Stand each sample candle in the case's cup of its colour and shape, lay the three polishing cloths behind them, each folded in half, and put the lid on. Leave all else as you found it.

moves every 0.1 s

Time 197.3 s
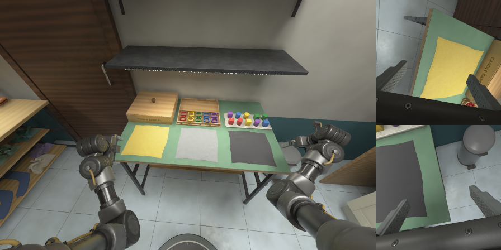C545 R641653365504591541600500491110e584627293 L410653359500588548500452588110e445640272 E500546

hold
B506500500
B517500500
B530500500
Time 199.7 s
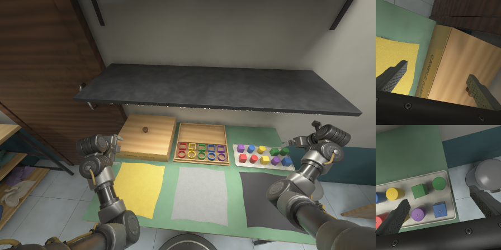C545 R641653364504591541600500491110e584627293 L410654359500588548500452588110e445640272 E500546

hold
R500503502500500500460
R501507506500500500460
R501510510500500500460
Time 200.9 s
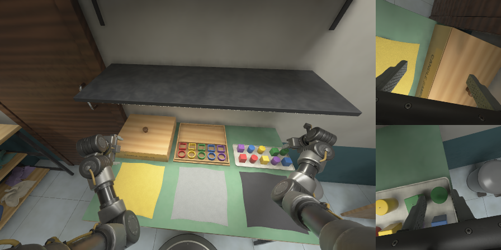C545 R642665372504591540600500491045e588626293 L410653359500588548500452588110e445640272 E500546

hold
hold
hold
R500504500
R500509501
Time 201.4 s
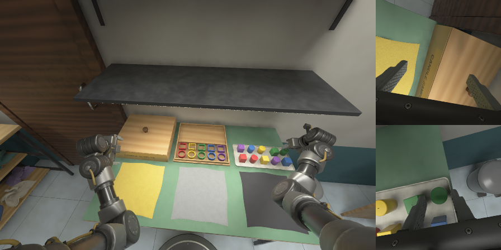C545 R642666372504591541600500491045e588626293 L410653359500588548500452588110e445640272 E500546

R500514501
R500515502
R500514501
R500510501
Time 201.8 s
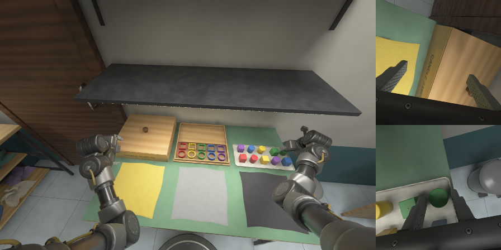C545 R642671372504591541600500491045e589626292 L410653359500588548500452588110e445640272 E500546

R500506500
hold
hold
R500500500500500500495
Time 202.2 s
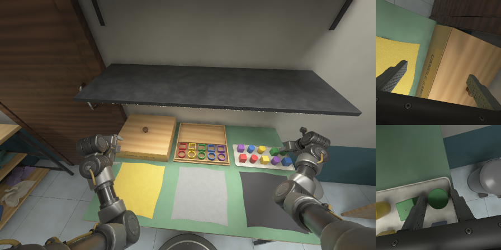C545 R642672372504591541600500491045e589626292 L410653359500588548500452588110e445640272 E500546

hold
hold
R500500500500500500495
hold
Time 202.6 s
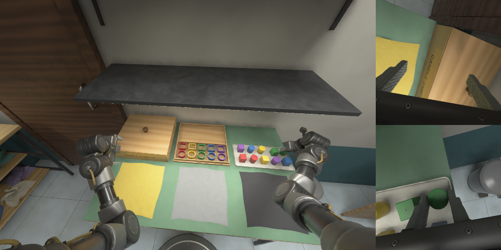C545 R642673373504591541600500491036e589626292 L410653359500588548500452588110e445640272 E500546

R500500500500500500495
hold
R500500500500500500495
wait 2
R500493500
R500485500
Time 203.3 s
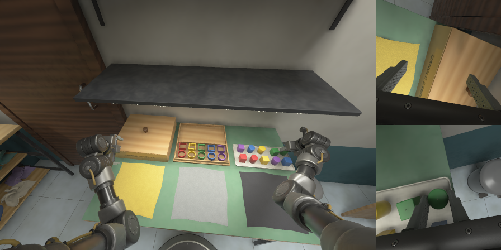C545 R642671372504591541600500491035e589626292 L410653359500588548500452588110e445640272 E500546

R500475500
R498469500
R490466499
R479469498
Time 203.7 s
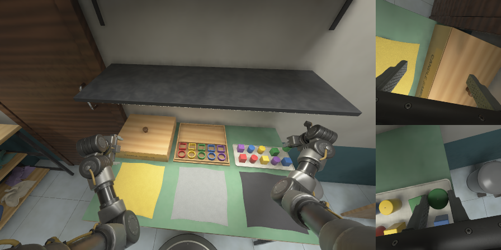C545 R640660372504591541600500491035e587625294 L410653359500588548500452588110e444640272 E500546

R464479495
R454490494
R448497493500500500500
R448500494
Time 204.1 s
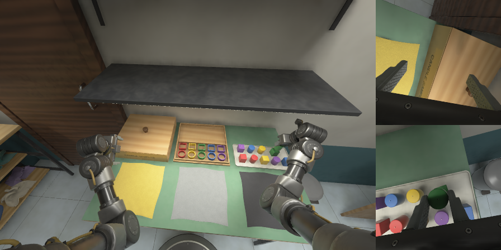C545 R623656370504591541600499491035e578630290 L410654359500588548500452588110e445640272 E500546

R448501493
R448501494
R447501493
R447501494
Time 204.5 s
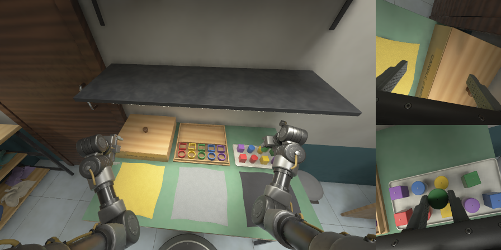C545 R604656368504591541600499491035e569635282 L410653359500588548500452588110e445640272 E500546

R448501493
R448501493
R447501493
R448501494
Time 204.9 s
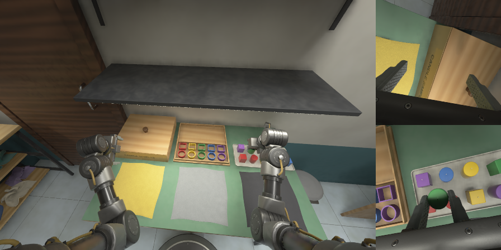C545 R584657365504591541600499491035e566639275 L410653359500588548500452588110e445640272 E500546

R450501494
R453501494
R457500495
R464500495
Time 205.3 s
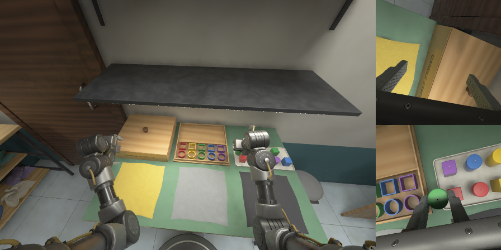C545 R567657363504591541600499491035e568640271 L410653359500588548500452588110e445640272 E500546

R471500496
R478500497500499500500
R487500499
hold
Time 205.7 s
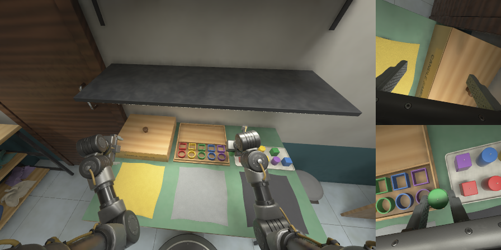C545 R559657362504591541600499491035e569641270 L410653359500588548500452588110e445640272 E500546

hold
hold
R493500501
R484501501
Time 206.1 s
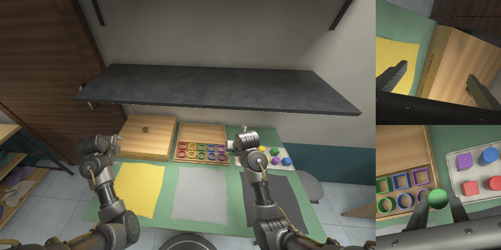C545 R558657362504591541600500491035e568640271 L410653359500588548500452588110e445640272 E500546

R475502503
R469502503
R462502505500500501500
R457502505
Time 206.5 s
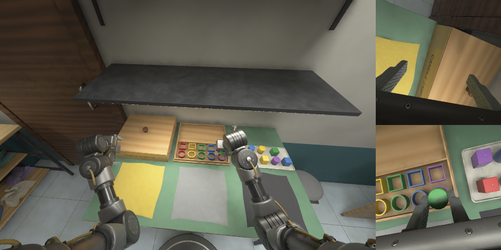C545 R546658364504591541600499491035e569639274 L410653359500588548500452588110e445640272 E500546

R453503505
R452503505
R454504505
R459505505
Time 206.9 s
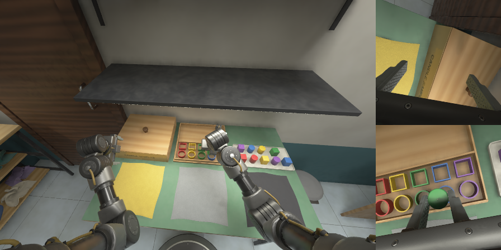C545 R531659366504591541600500491035e566636281 L410653359500588548500452588110e445640272 E500546

R467507504
R474509503
R484511501
R492510500
